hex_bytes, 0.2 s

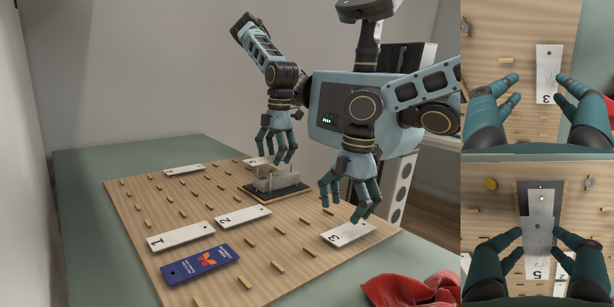R 131 246 740, -1 100 -1, 54 0 -84, 44, tips 19 -30 131, 19 30 131, -19 30 131, -19 -30 131. L 259 291 539, -1 100 2, 53 2 -85, 55, tips 19 35 131, 19 -36 131, -19 -35 131, -19 36 131. Base. Camera 357, 1 31 95, 100 -3 0

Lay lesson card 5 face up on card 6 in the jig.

8AD82C7FB800800800BCF8008008008008008008008008008008008007FA85481F80080080080F800800800800800800800800800800800800800800800
